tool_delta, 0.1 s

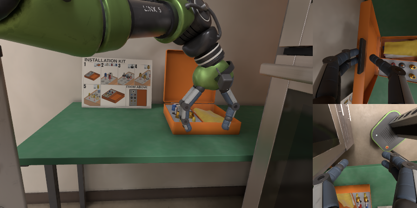R 129 159 406, 0 100 0, -100 0 -10, 79, tips 0 -49 145, 12 48 146, -12 48 146. L 205 -33 1054, 42 83 36, 10 35 -93, 24, tips 0 19 144, 12 -22 146, -12 -21 146. Base. Camera 343, 1 27 96, 100 -5 0

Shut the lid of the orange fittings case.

R500500500500500500501t500499500i500500500m500500500 L507525488503499502498t500499500i500501500m500501500 B500500500
